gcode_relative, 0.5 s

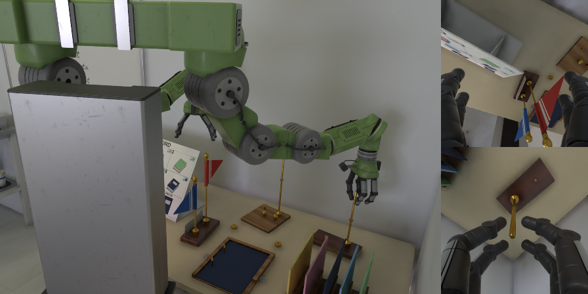R 452 -635 215, -1 0 -100, 93 36 -1, 19, tips 18 -17 147, 18 17 146, -18 17 147, -18 -17 147. L 636 -19 333, 0 0 -100, 0 -100 0, 126, tips 18 74 147, 18 -74 147, -18 -74 147, -18 74 147. Base. Camera -690 -344 815, 92 15 -36, 17 -98 2

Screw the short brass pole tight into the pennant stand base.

T1 G91 G1 X9.8 Y14.0 Z-3.5 A0.6 B0.0 C57.9 S19.1
